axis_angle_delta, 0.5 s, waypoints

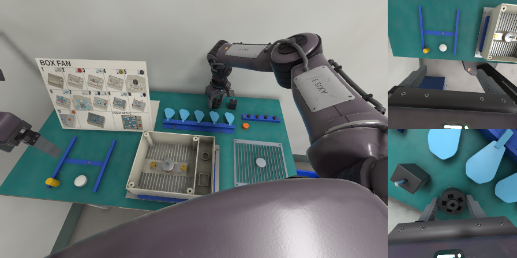R 614 -303 15, 0 0 -100, -23 97 0, 60. L 400 286 298, 0 0 -100, -42 -91 0, 110. Base. Camera 122 -22 650, 50 -17 -85, -32 -95 0

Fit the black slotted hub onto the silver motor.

right position: 0.0 -0.1 1.2; rotation: 0.16 -0.96 0.21 0.1; gripper: 4.1
left position: 0.0 0.0 0.0
base: 0.0 0.0 0.0
